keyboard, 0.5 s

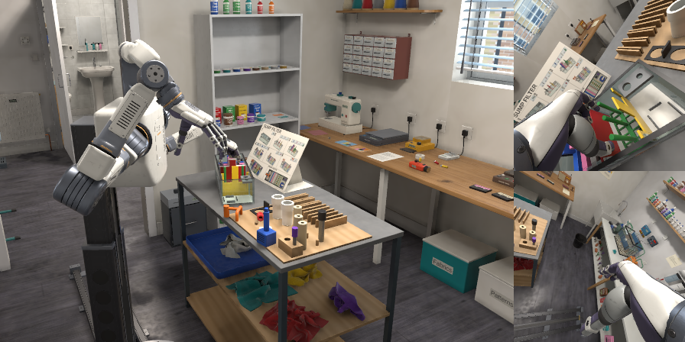R -150 344 1160, 0 100 0, 100 0 0, 96, tips 15 -12 123, 21 106 124, 4 106 125, -13 107 122, -28 104 102. L -138 705 2176, -2 99 12, -99 0 -14, 44, tips 15 -6 125, 15 -86 126, 7 -43 71, -10 -41 60, -22 -40 55. Base. Camera 869, 0 33 95, 100 1 0

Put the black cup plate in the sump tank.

L> d3 r22 s3 q1 x18 thumb 0 -11 0 index 0 12 0 middle 0 0 2 ring 0 0 6 little 0 0 3
